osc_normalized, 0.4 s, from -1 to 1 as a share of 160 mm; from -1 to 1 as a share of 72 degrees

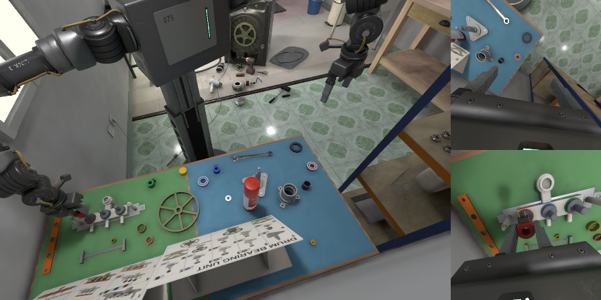R 214 -662 102, 0 0 -100, 39 92 -1, 33. L 564 287 384, 0 0 -100, 0 100 0, 110. Base. Camera 803 -338 852, -49 32 -81, 61 79 -6

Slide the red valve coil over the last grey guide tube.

[0.002, -0.004, -0.042, -0.001, -0.007, 0.007, 1.00, 0.000, 0.000, 0.000, 0.000, 0.000, 0.000, -1.00, 0.000, 0.000, 0.000]
